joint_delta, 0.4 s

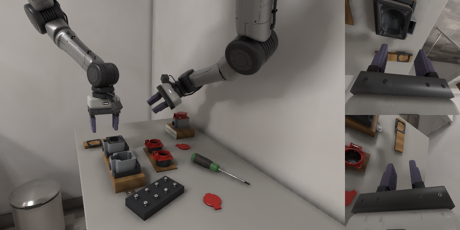R joints 32 10 -64 62 94 -66 -146, 397 58 150, -41 71 -58, 34 70 62, 30. L joints 49 34 -123 111 31 -63 -29, 213 154 110, -2 2 -100, -73 69 3, 59. Torso joints 628. Base. Camera -353 -271 372, 91 30 -30, 33 -94 4

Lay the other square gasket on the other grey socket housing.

R500500500499500500499500 L475537496388483626457499 B500500500
